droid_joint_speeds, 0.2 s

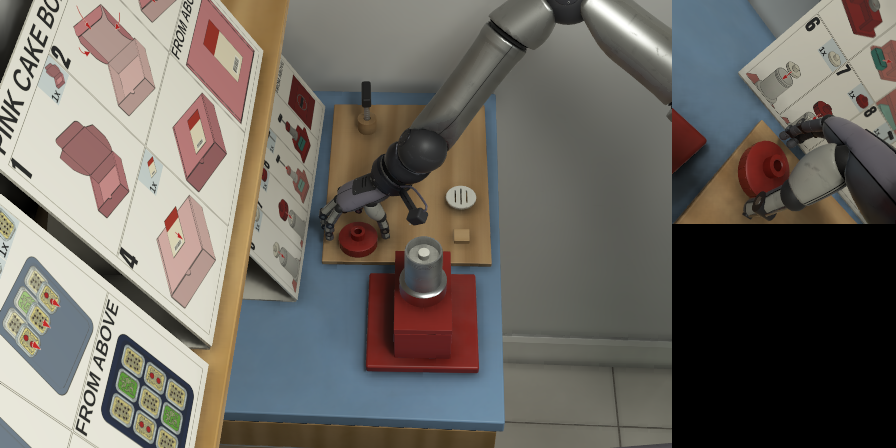R joints 127 38 18 98 63 25 -92, 568 -250 35, 0 0 -100, 99 -16 0, 72, tips 12 -3 105, 20 81 105, 5 81 105, -9 34 55. Torso joints 773. Base. Camera 615 860 1352, -1 -65 -76, -100 7 -4

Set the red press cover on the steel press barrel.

[-0.07, 0.00, 0.02, -0.02, -0.11, 0.00, 0.09, 0.11, 0.000, 0.000, 0.000, 0.000, 0.000, 0.000, 0.000, 0.000, 0.000, 0.000, 0.000, 0.000, 0.000, 0.000, 0.000, 0.00]
